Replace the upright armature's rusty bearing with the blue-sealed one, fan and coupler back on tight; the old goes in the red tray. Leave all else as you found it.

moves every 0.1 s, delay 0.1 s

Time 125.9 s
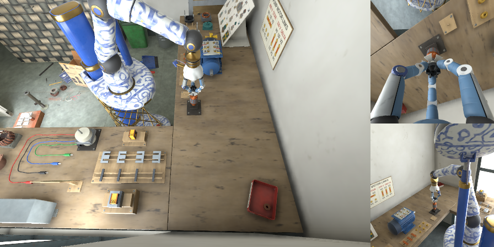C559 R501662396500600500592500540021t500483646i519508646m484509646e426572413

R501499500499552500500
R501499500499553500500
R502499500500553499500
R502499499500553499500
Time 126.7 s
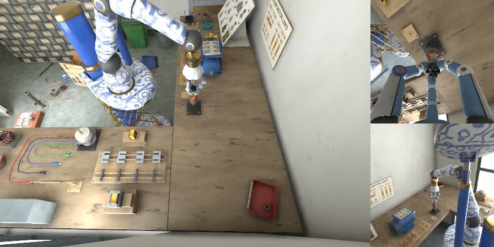C559 R501662397500600500546500411021t500483646i518509646m483509646e428571418

R501499498500527500500i464485474m534483474
R501499498499527499500
R501499498499527499500
R501499497500527500500
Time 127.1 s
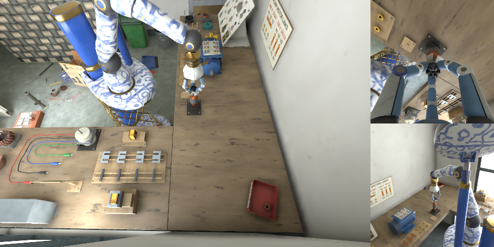C559 R501662397500600500506500400021t500483646i518509646m483509646e428571420

R501499497500527500500
R501499497499527500500
R500499497499528500500
R500499497500528500500
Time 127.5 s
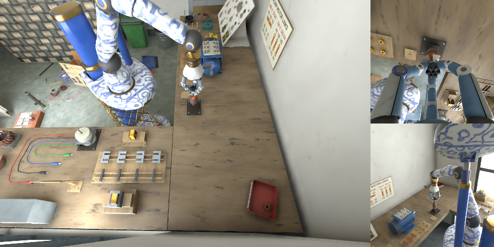C559 R501662397500600500465500406021t500483646i518509646m483509646e429571421

R500499497500527500500
R500499497499527500500i463487474
R500499497499528500500
R500499496500528500500i461490474m531478475
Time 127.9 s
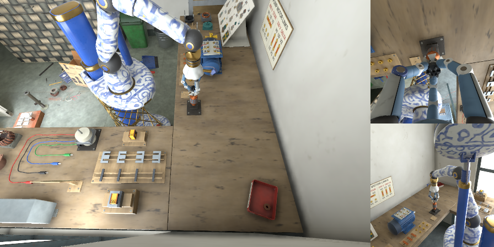C559 R501662397500600500431500428022t500483646i520506646m486512646e429571422

R500500499500496500500
hold
Rt501525485i461490473m531477474
hold
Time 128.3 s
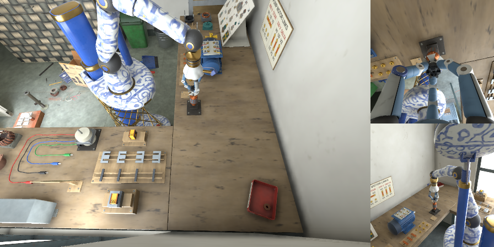C559 R501662397500600500429500429021t500484645i519508646m484511646e429571423

hold
R499500499500506500500
R499500499500511500500
R499500499500513500500t501525485i461490473m532477473
R499500499500513500500
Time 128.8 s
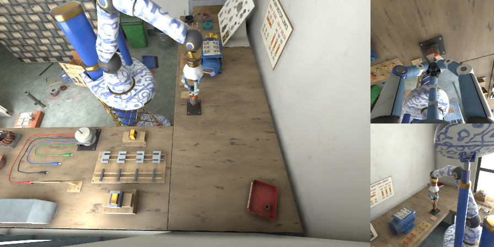C559 R501662397500600500425500433021t500484645i519508646m485512646e430571423

R499500499500513500500t501525485i459493473m530474473
R499500499500512500500
R499500498500510500500t501524485i457495472m528472473
R500500500500498500500t501524485i456496472m527471473
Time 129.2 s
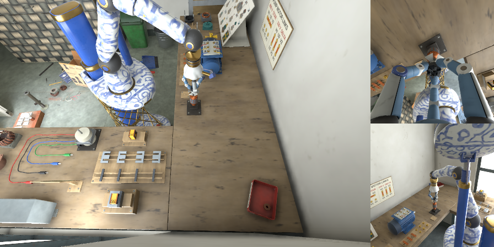C559 R501662397500600500414500449022t500484645i521505646m487514646e430571424

Rt501524486i456497472m527469473
Rt501524486i456497472m527469473
Rt502524486i455497471m526469473
Rt502524486i455498471m526469474
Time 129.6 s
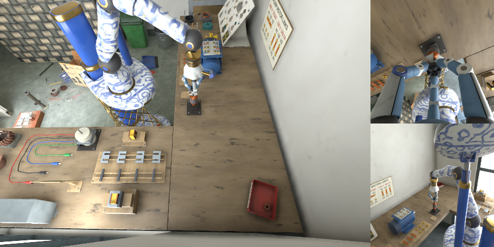C559 R502662397500600500415500447022t500484645i521506646m487514646e430571423

Rt501517491i464495479m523479482
R499500499500501500500t500505498i490498497m506493497
R500500499500500500500t500499500i500500501m499500500
R500500499t500499500i501501500m499500500
Rt500499500m498500500
Rt500499499i501502499m498500499
R500497500t500494500i504505500m493502500
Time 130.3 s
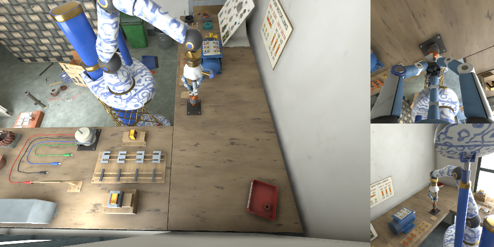C559 R501662397500600500416500446027t500481646i523506646m485515646e430571423

R500487500t500485500i510510500m486504500
R499475500t500480501i512513501m483505501
R496463501500498498500m486504501
R492455503498495495500i504506500m492502500
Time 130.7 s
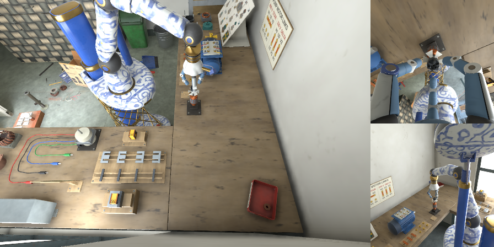C559 R501655397501600500416501446056t500464646i533516647m471519647e428571424

R480456507496492491500t500498500
R469461511495489488500
R463467513493487487500
R463472513493487488500
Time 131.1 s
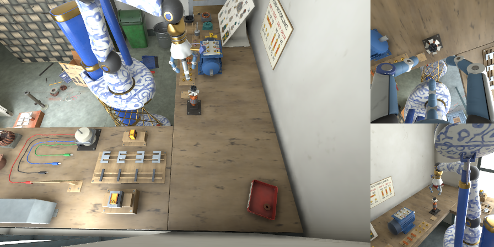C559 R491636401517598494425509435064t500460646i535520646m466520646e408565428

R471480510495490492500
R480487506497493496500
R491494503498497499500
R498498501
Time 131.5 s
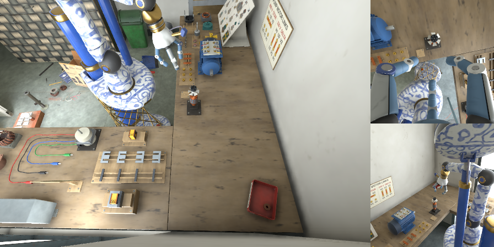C559 R480628404529595490436512425064t500460646i535520646m465520646e385564434

hold
hold
hold
hold
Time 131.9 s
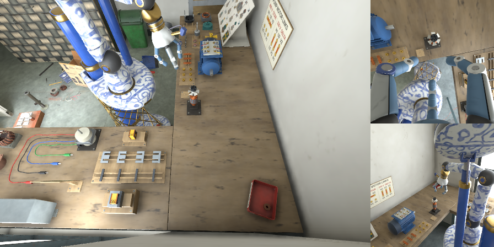C559 R480628404529595490435511425064t500460646i535520646m465520646e384564434

hold
hold
hold
hold
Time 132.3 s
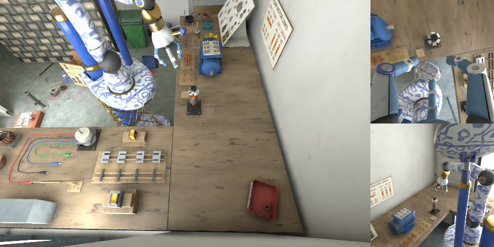C559 R480628404529595490435511425064t500460646i535520646m465520646e384564434

hold
hold
hold
hold
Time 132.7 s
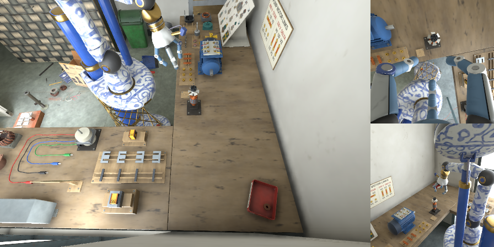C559 R480628404529595490435511425064t500460646i535520646m465520646e384564434

done
